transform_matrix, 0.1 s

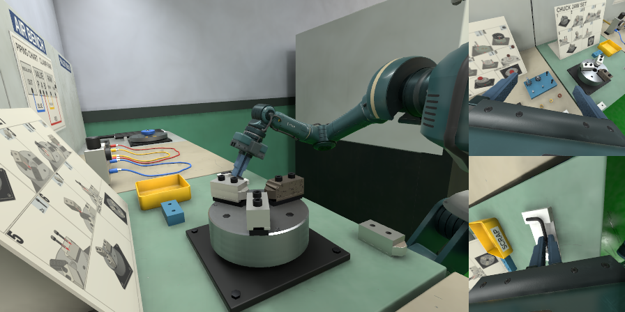R 473 -387 23, 49 12 -86, -84 -21 -51, 6. L 393 318 318, 76 -25 -60, -40 -91 -13, 110. Base. Camera 624 343 263, -19 -95 -24, -98 21 -6
right matrix: 0.240 -0.836 0.493 0.473 -0.971 -0.208 0.120 -0.387 0.002 -0.507 -0.862 0.023; gripper: 0.006
left matrix: 0.514 -0.403 0.758 0.393 -0.344 -0.906 -0.248 0.318 0.786 -0.133 -0.604 0.318; gripper: 0.110
base: 0.000 0.000 0.000

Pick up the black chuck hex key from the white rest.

right matrix: 0.240 -0.836 0.493 0.473 -0.971 -0.208 0.120 -0.387 0.003 -0.507 -0.862 0.028; gripper: 0.000
left matrix: 0.514 -0.403 0.758 0.393 -0.344 -0.906 -0.248 0.318 0.786 -0.133 -0.603 0.318
